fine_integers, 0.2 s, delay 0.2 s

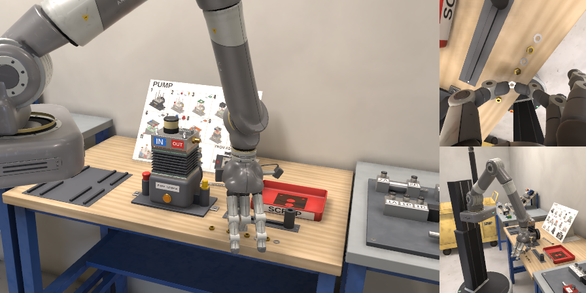R 533 -21 810, 0 0 -100, -28 -96 0, 7, tips 0 -18 158, 30 112 166, 0 13 160, -30 107 171. Base. Camera 46 -879 1354, 42 85 -33, 90 -43 4
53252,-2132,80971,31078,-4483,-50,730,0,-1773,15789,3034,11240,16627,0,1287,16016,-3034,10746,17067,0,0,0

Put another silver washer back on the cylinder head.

53296,-2121,89897,31409,453,-43,0,0,-1486,15624,3034,9929,17379,0,728,15750,-3034,10912,16937,-7,-1,3
